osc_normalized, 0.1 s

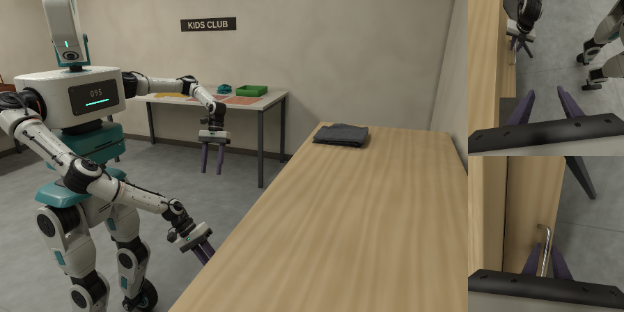R 632 -40 679, 64 2 -77, -77 -3 -64, 27. L 436 260 890, 7 -42 -90, -100 -6 -5, 60. Base. Camera 1100 -795 1436, -43 82 -36, 89 45 -3

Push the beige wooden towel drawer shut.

[-0.027, 0.000, 0.029, 0.000, 0.000, 0.000, 0.58, 0.000, 0.000, 0.000, 0.000, 0.000, 0.000, 0.07, 0.000, 0.000, 0.000]
